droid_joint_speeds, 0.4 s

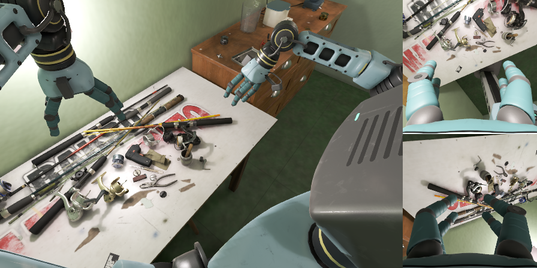R joints 103 48 -90 94 -68 76 114, 519 -127 260, 10 43 -90, -40 84 36, 45, tips 19 -30 131, 19 32 132, -19 32 132, -19 -32 132. L joints -22 136 41 91 -48 98 -61, 443 289 387, 0 0 -100, 0 -100 0, 112, tips 19 66 131, 19 -66 131, -19 -66 131, -19 66 131. Torso joints 595. Camera 60 190 734, 58 -25 -78, -36 -93 3

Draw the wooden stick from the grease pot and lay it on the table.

[-0.40, 0.36, 0.17, 0.36, 0.20, -0.62, -0.55, 0.65, 0.000, 0.002, -0.002, 0.000, -0.006, -0.001, 0.000, -0.006, -0.001, 0.000, 0.006, -0.001, 0.00, 0.00, 0.00, 0.00, 0.00, 0.00, 0.00, 0.00, 0.000, 0.000, 0.000, 0.000, 0.000, 0.000, 0.000, 0.000, 0.000, 0.000, 0.000, 0.000, 0.000]
